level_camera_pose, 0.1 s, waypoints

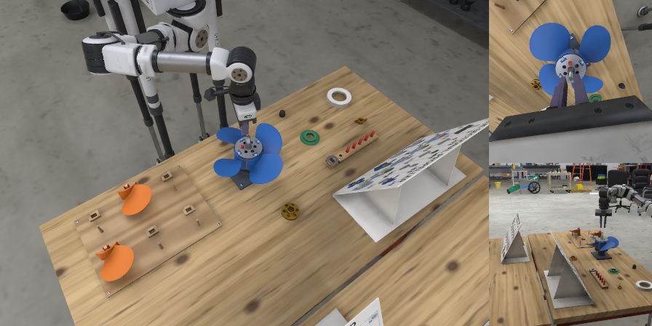R -10 736 637, 1 100 0, -24 0 97, 14. Base. Camera 952, -1 82 57, 100 1 0
R497684409501600500476500597014 B500500500

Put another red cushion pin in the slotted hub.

R521688413501600500470500595019
